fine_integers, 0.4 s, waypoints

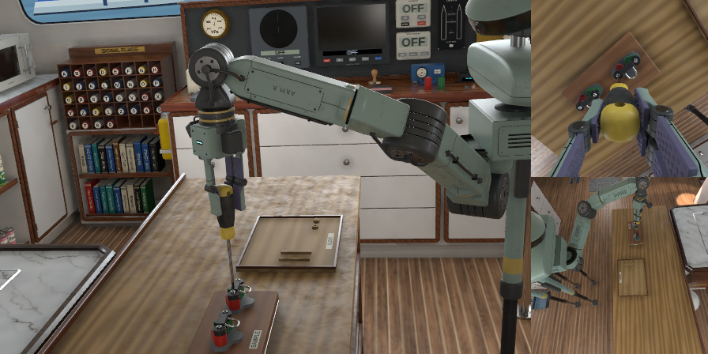R 732 237 249, 0 1 -100, -73 -68 0, 31. Base. Camera 584 1419 685, 6 -95 -31, -100 -4 -7
73231,23733,24913,-28805,12466,103,3106,0,0,0

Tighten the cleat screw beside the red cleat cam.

73455,23738,24888,-31333,-2033,110,0,-18,-3,-1
